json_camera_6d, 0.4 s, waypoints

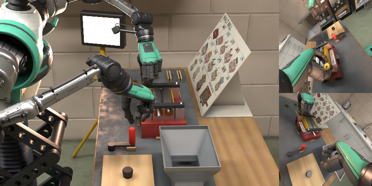R -9 71 1218, -1 87 49, 80 -29 52, 18, tips 15 31 124, 23 63 125, 6 64 125, -10 40 66, -21 39 60. L 20 -46 1541, -1 88 47, -26 -46 85, 31, tips 15 -24 124, 23 -70 125, 7 -70 125, -10 -40 66, -22 -39 60. Base. Camera 858, 0 -87 -49
{"right": {"position": [-0.009, 0.071, 1.218], "rotation": [-0.596, -0.395, 0.699, 0.803, -0.287, 0.522], "gripper": 0.018, "thumb": [0.015, 0.031, 0.124], "index": [0.023, 0.063, 0.125], "middle": [0.006, 0.064, 0.125], "ring": [-0.010, 0.040, 0.066], "little": [-0.021, 0.039, 0.060]}, "left": {"position": [0.020, -0.046, 1.541], "rotation": [-0.966, 0.114, -0.233, -0.259, -0.461, 0.849], "gripper": 0.031, "thumb": [0.015, -0.024, 0.124], "index": [0.023, -0.070, 0.125], "middle": [0.007, -0.070, 0.125], "ring": [-0.010, -0.040, 0.066], "little": [-0.022, -0.039, 0.060]}, "base": [0.000, 0.000, 0.000]}

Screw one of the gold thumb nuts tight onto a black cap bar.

{"right": {"position": [-0.009, 0.071, 1.218], "rotation": [-0.595, -0.395, 0.700, 0.803, -0.287, 0.522], "gripper": 0.018, "thumb": [0.015, 0.031, 0.124], "index": [0.023, 0.063, 0.125], "middle": [0.006, 0.064, 0.125], "ring": [-0.010, 0.040, 0.066], "little": [-0.022, 0.039, 0.060]}, "left": {"position": [0.019, -0.046, 1.541], "rotation": [-0.582, 0.376, -0.721, -0.813, -0.281, 0.510], "gripper": 0.031, "thumb": [0.016, -0.024, 0.124], "index": [0.023, -0.069, 0.125], "middle": [0.007, -0.070, 0.125], "ring": [-0.010, -0.040, 0.066], "little": [-0.021, -0.039, 0.060]}, "base": [0.000, 0.000, 0.000]}
